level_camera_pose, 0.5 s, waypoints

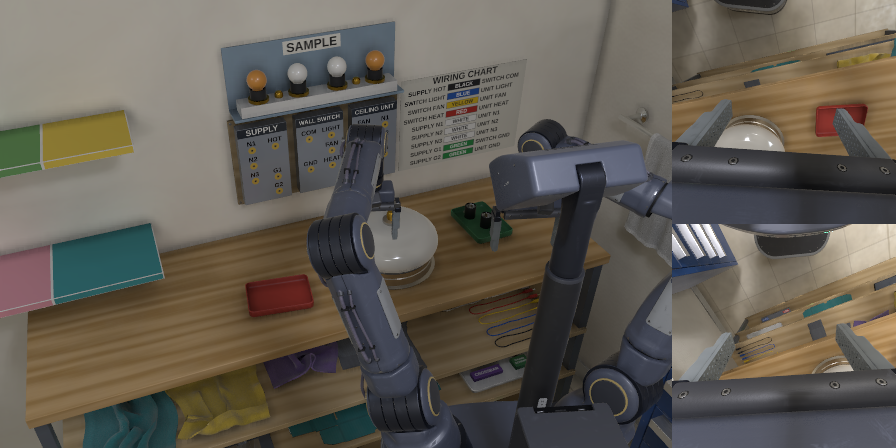R 351 801 1039, 0 100 0, -100 0 -5, 110. L 42 845 1138, 0 100 0, -100 0 -5, 110. Base. Camera 2042, -2 58 81, 100 3 0
R588700510500600500400500495110 L510711534500600500400500495110 B500500500

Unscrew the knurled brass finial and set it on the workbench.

R587700511500600500400500495110 L510712535500600500400500495110 B595552577
